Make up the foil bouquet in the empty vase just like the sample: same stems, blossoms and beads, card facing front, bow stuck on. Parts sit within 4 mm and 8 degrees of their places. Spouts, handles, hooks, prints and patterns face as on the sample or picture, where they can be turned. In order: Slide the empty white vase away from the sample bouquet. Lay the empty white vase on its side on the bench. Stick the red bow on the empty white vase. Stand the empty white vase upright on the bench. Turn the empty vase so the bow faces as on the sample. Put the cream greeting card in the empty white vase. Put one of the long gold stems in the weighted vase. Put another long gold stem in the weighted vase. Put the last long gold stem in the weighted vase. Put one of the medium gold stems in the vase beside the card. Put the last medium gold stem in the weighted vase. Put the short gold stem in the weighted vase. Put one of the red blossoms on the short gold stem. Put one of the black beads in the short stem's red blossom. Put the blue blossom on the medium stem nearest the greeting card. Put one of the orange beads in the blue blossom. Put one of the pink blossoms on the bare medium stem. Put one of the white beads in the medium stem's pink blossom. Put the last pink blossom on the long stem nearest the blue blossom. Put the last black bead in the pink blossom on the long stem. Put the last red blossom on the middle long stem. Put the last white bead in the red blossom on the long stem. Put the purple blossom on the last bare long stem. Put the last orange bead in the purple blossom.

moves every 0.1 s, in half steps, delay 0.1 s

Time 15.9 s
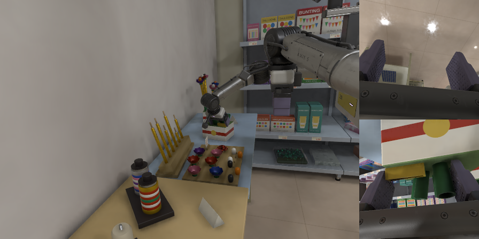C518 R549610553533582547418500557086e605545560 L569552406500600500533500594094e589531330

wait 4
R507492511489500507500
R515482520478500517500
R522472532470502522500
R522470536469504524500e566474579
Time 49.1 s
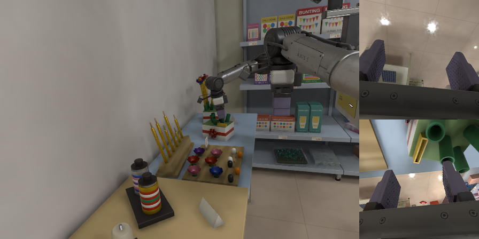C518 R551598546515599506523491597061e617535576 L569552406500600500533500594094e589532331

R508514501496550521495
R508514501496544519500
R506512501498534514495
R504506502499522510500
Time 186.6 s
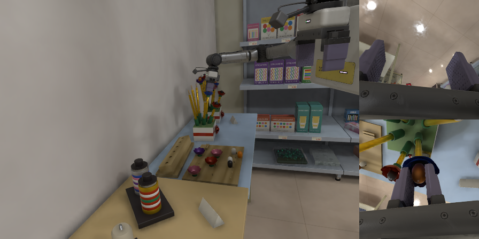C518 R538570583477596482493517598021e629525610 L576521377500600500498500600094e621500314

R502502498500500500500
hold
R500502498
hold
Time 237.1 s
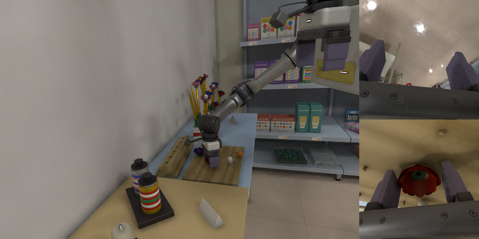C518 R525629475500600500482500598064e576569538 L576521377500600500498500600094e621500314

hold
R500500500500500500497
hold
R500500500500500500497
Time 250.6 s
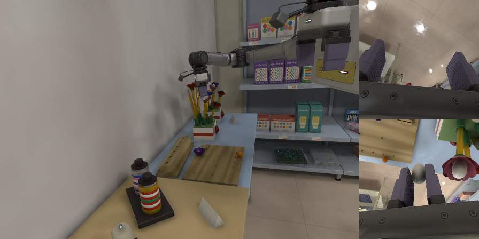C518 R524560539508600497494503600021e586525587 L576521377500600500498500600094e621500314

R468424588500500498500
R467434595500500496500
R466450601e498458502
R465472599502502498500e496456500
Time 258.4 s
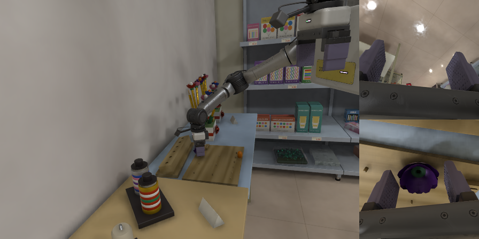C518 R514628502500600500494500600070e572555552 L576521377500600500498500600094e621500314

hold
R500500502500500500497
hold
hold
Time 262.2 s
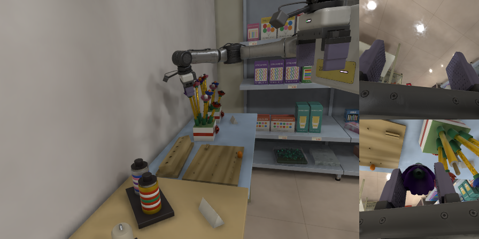C518 R508556537514597520482483597043e571514570 L576521377500600500498500600094e621500314

R492456555507496495497e509446507
R500492532e509476509
R502512514e507496507
R500510504
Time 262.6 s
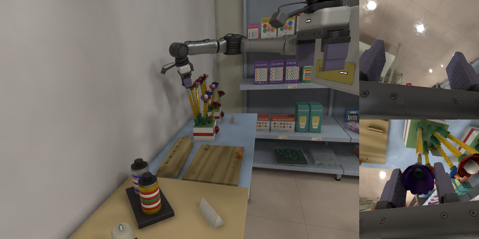C518 R507552545516596523480480596043e573507572 L576521377500600500498500600094e621500314

hold
hold
hold
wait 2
R500506502502500498500
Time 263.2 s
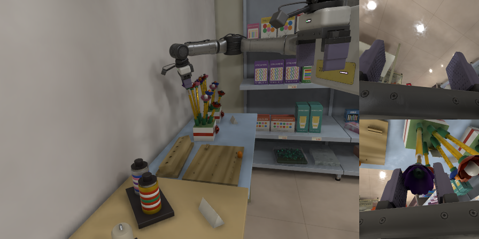C518 R507552545516596523480480596042e573507572 L576521377500600500498500600094e621500314

R500512504504500498500
R502516504
R502516504
hold
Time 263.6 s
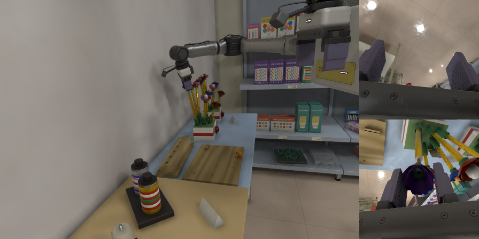C518 R507555546517595525479479595042e572508572 L576521377500600500498500600094e621500314

hold
hold
R500500500500500500497
R500500500
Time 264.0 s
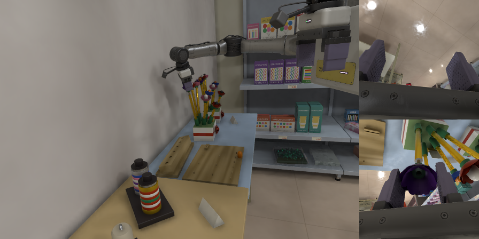C518 R507556546517595525479479595050e573509572 L576521377500600500498500600094e621500314

R502510502500500500497
R503518506
R505522505500500500497
R505520505
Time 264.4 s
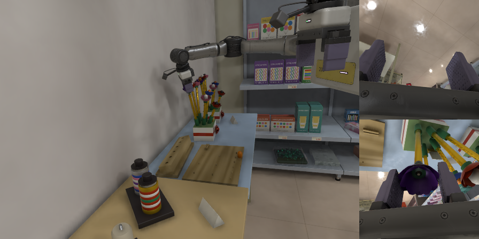C518 R508559547517595525479479595054e573510573 L576521377500600500498500600094e621500314

R502514504
R500504500500500500509
hold
hold
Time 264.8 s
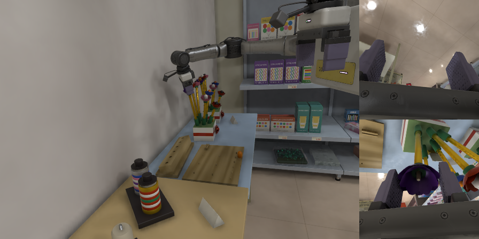C518 R508560547517595525479478595056e573511573 L576521377500600500498500600094e621500314

R500500500500500500512
hold
R500500500
hold
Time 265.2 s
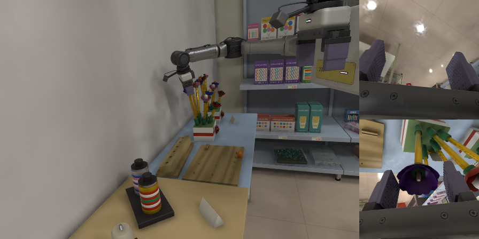C518 R508561547517595525479478595068e573511573 L576521377500600500498500600094e621500314

R500498500
R497480494
R496460486500500500497
R512450468498502502500
R537454451496502502500e509476511
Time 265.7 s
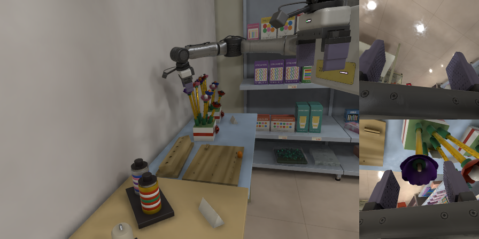C518 R509553544516596525480479596068e573508572 L576521377500600500498500600094e621500314

R557476437495502505500e516486520
R568506428493504505497e519502524
R568546430491506505500
R559576439491504505497
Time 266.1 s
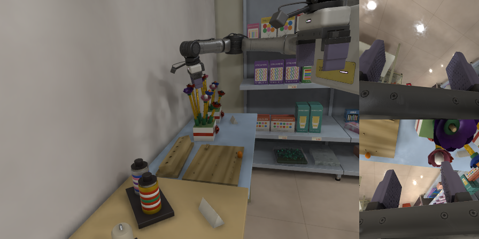C518 R521552531513597520483482597062e576507576 L576521377500600500498500600094e621500314

R556590443492504503500
R554590445493504505497
R554590443493504505500e500544498
R554590445493504505497e497544492
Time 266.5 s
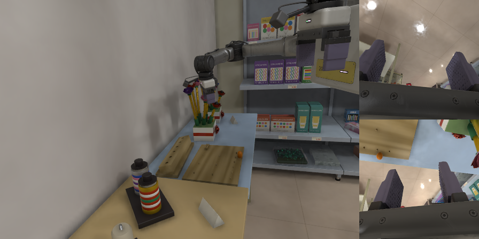C518 R535574517509599514487487598056e577518578 L576521377500600500498500600094e621500314

R552588446493504505500e497542492
R552588446493504505497
R552588446493504505500
R554588443493504505497
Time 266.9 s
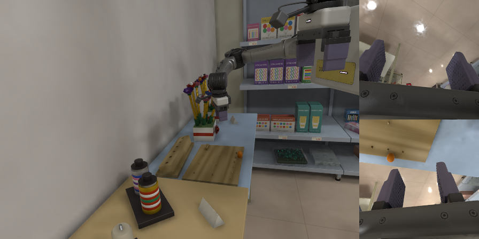C518 R545591507506599509490491599050e576526576 L576521377500600500498500600094e621500314

R552588446493504505500
R552588446493502505497
R548580450493502507500
R543570455493504505497e501548474
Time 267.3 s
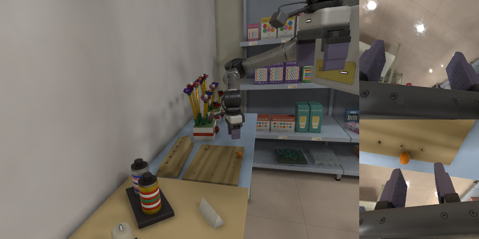C518 R558612494502600503493497600044e575543569 L576521377500600500498500600094e621500314

R532554468494502503500e499534478
R520534480496502502497
R509516491
hold
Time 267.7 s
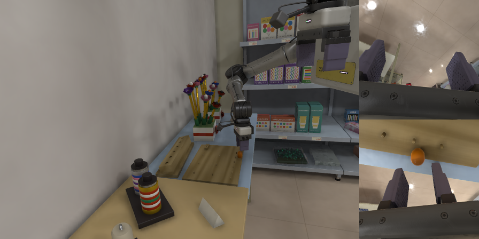C518 R564621488500600500495500600038e576548565 L576521377500600500498500600094e621500314

hold
hold
hold
R490512501
R480524500
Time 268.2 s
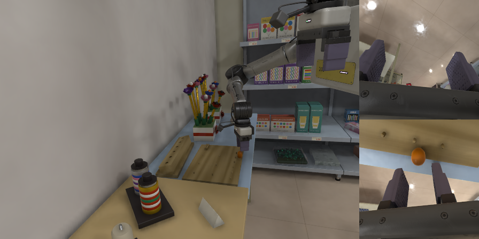C518 R563621489500600500495500600038e576548565 L576521377500600500498500600094e621500314

R484528500
R492526501
R498516500
hold
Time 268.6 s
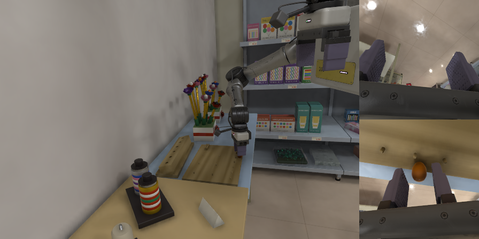C518 R561627489500600500495500600038e576551564 L576521377500600500498500600094e621500314

R500500500
R500500500500500500497
hold
hold
hold
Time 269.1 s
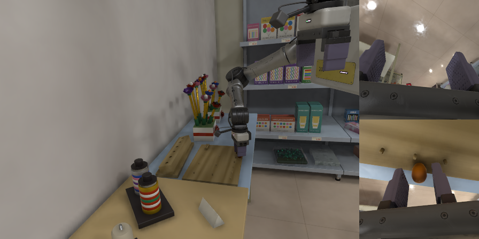C518 R561627489500600500495500600035e576551563 L576521377500600500498500600094e621500314

R500500500500500500497
hold
R500500500500500500497
hold
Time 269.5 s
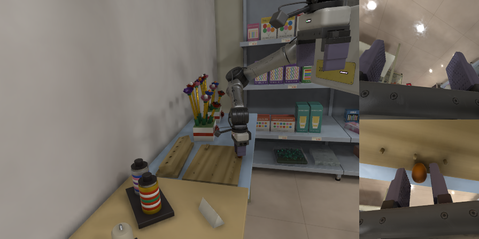C518 R561627489500600500495500600029e576551563 L576521377500600500498500600094e621500314

R500500500500500500497
hold
R500500500500500500497
hold
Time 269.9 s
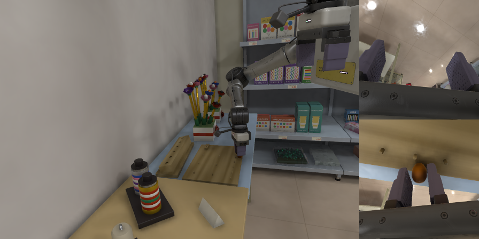C518 R561627489500600500495500600023e576551563 L576521377500600500498500600094e621500314

R500500500500500500497
hold
R500500500500500500497
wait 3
R500478500
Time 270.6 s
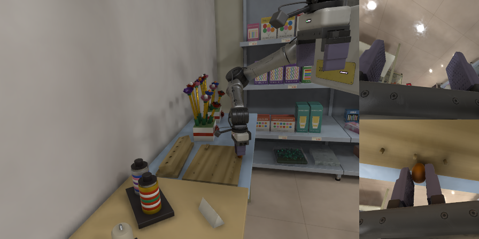C518 R561627489500600500495500600021e576551563 L576521377500600500498500600094e621500314

R496456502
R486440514502498500500
R475432525504498498500
R456426539505498495500e493442523
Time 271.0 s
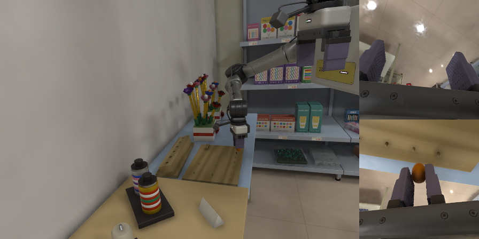C518 R558615491501600501494499600021e575544567 L576521377500600500498500600094e621500314

R444420551505496495500
R438418558507496495500
R438418558507496493500
R438418556507496493500
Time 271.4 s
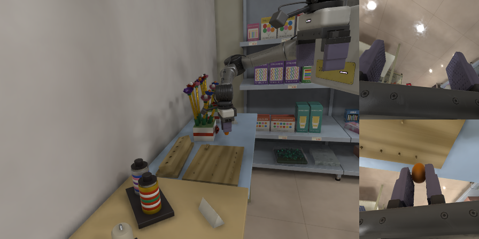C518 R546599502504600506491495599021e575534571 L576521377500600500498500600094e621500314

R436418556507496493500
R436418556507496493500e497446506
R438418556507496495500
R438418556507496495500
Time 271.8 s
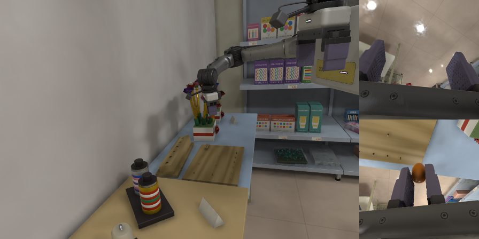C518 R532581514509599511488490599021e575523574 L576521377500600500498500600094e621500314

R438420558507496495500
R438420556507496495500
R438418556509496495500
R438418556509496495500
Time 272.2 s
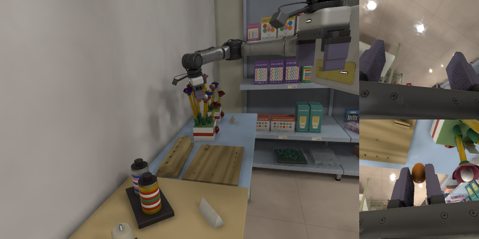C518 R516560528513598518483485597021e573512572 L576521377500600500498500600094e621500314

R440422557507496495500
R457440563507496495500e490466483
R476462565505498495500e502474498
R491494547504498498500
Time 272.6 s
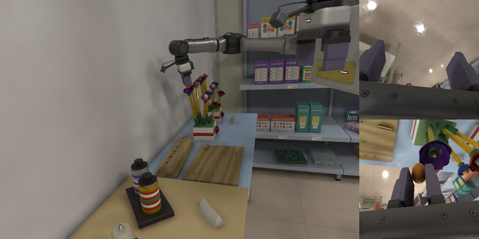C518 R506547541517596522480481596021e571504569 L576521377500600500498500600094e621500314

R499516526
R501516510
hold
hold
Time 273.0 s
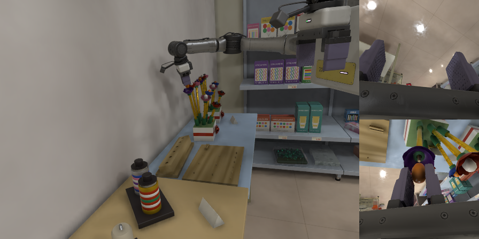C518 R506549545517596523480480596021e572505570 L576521377500600500498500600094e621500314

R502508502502500500500
R504516504
R504518504
R502518504
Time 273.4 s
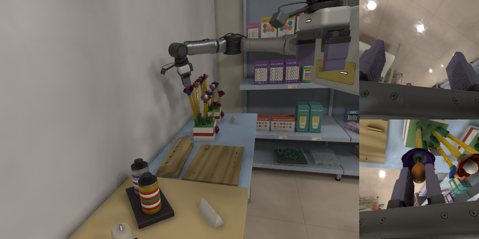C518 R507552545517596524480480596021e572507571 L576521377500600500498500600094e621500314

R502518504
R502518504
R504518504
R505522505
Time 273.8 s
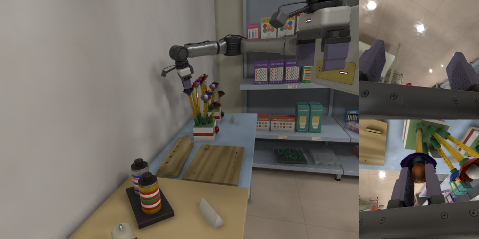C518 R507555546516596524480480596021e573508572 L576521377500600500498500600094e621500314

R507526507
R509530507
hold
hold
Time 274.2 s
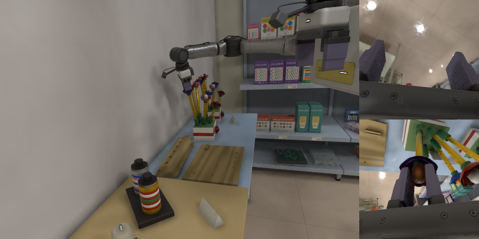C518 R507557546516596524480480596020e573509572 L576521377500600500498500600094e621500314

R507518505
hold
hold
R509520505
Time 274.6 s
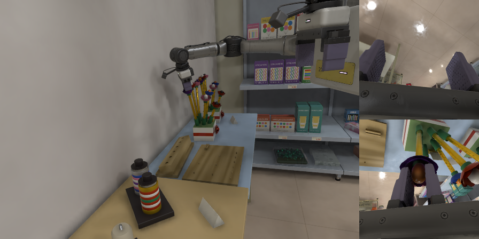C518 R507557546516596524480480596021e573509572 L576521377500600500498500600094e621500314

R509522505
hold
R507522505
hold
